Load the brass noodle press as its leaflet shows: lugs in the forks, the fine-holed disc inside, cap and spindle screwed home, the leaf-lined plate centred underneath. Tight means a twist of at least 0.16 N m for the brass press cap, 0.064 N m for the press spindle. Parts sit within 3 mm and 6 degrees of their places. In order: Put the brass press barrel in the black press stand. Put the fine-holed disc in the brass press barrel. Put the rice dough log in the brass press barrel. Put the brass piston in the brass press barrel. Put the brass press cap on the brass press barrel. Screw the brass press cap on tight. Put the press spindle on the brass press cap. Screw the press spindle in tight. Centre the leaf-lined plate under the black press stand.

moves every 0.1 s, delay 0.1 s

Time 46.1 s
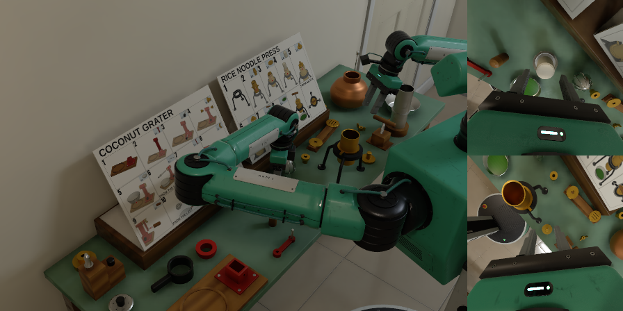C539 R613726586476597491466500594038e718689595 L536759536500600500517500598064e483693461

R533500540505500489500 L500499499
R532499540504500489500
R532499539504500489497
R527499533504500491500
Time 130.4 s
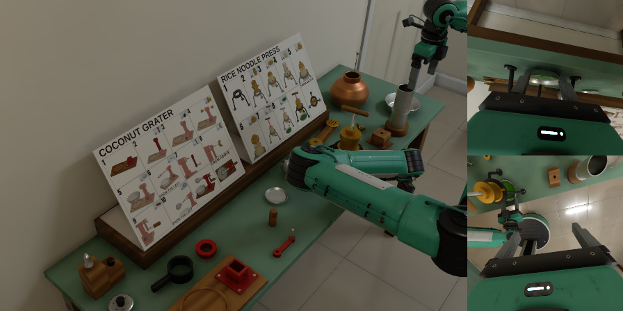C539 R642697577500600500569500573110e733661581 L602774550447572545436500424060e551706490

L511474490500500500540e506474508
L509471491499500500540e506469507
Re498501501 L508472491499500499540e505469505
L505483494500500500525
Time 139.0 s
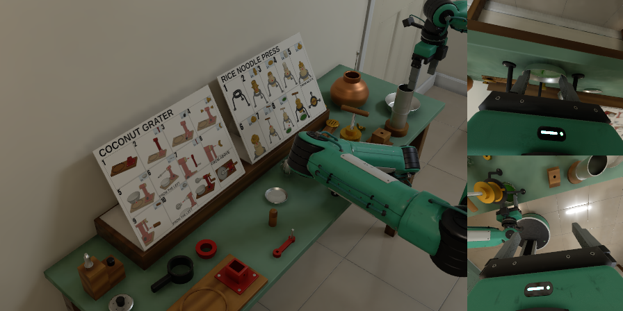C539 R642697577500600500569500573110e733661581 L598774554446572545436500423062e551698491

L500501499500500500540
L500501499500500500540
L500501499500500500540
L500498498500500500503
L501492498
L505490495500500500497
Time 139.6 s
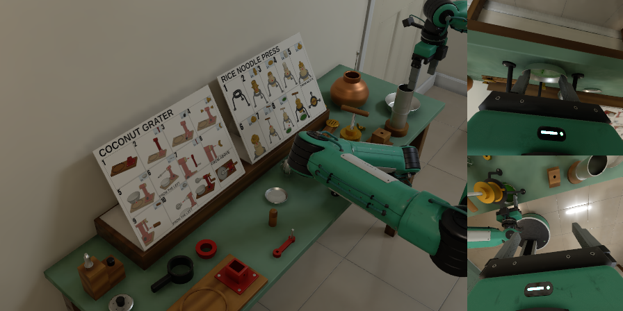C539 R642697577500600500569500573110e733661581 L598773554446572545436500423060e551698491

L513492488500500500490
L516500485
L512508489500500500510e506505505
L504511495
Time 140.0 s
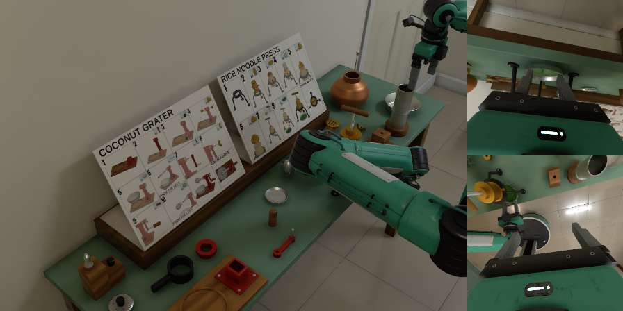C539 R642697577500600500569500573110e733661581 L603773549446572545436500423061e553699493

L499506500
L496502502
L495499503
L494499503
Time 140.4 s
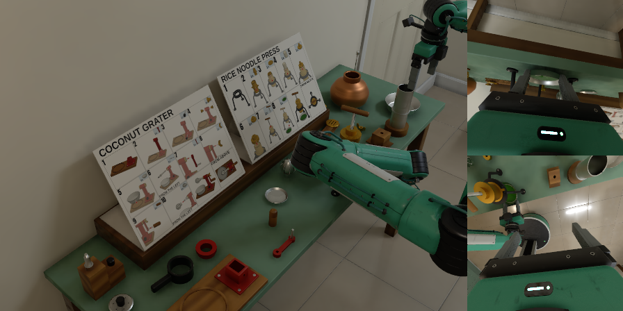C539 R642697577500600500569500573110e733661581 L602775550446572544436500423061e553699492

L494499504
L495499503
hold
hold
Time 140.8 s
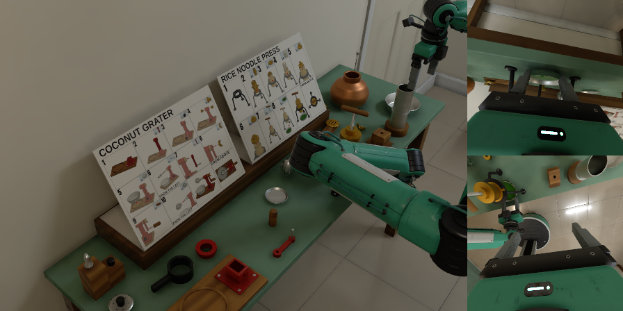C539 R642697577500600500569500573110e733661581 L600775552446572544436500423061e552699492

hold
L499499500
hold
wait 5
L509495492
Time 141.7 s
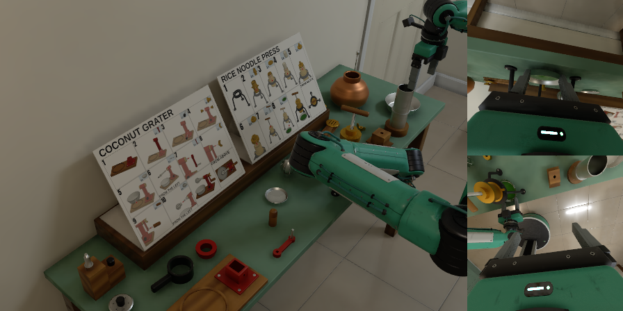C539 R642697577500600500569500573110e733661581 L600775552446572544436500423061e552699492

L516489486
L516481486
L511475489500500500540
L509471491500500500540e501483502
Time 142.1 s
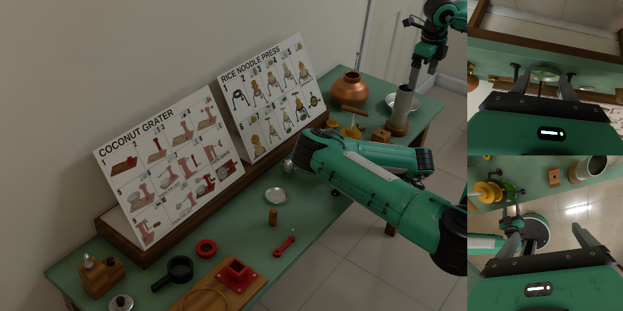C539 R642697577500600500569500573110e733661581 L606767547447572545436500423068e554696493

L508472492500500500540
L506482495500500500521
hold
hold
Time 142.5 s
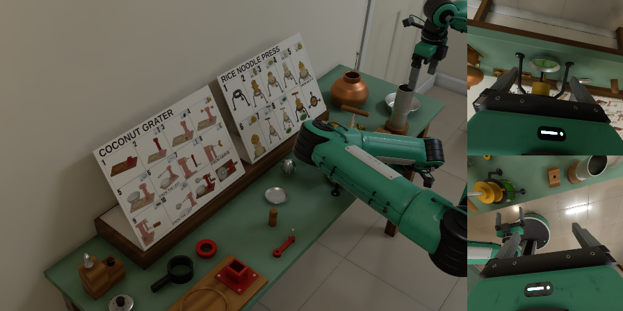C539 R642697577500600500569500573110e733661581 L609760545447572545436500424110e554692494

hold
hold
hold
hold
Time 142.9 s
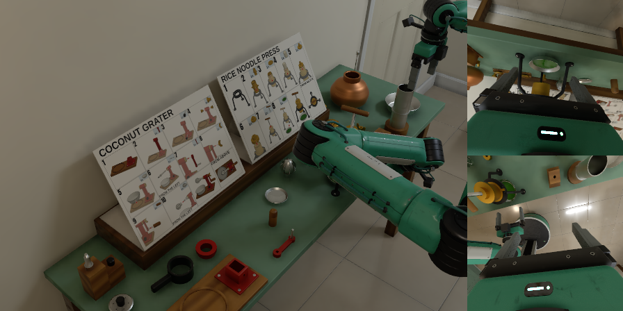C539 R642697577500600500569500573110e733661581 L608760545447572545436500423110e554692494

hold
hold
hold
hold
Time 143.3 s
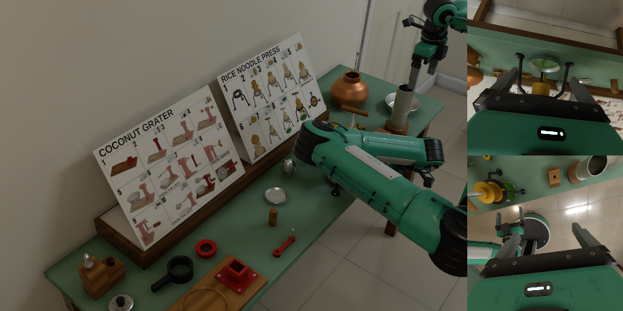C539 R642697577500600500569500573110e733661581 L608760545447572545436500423110e554692494

done
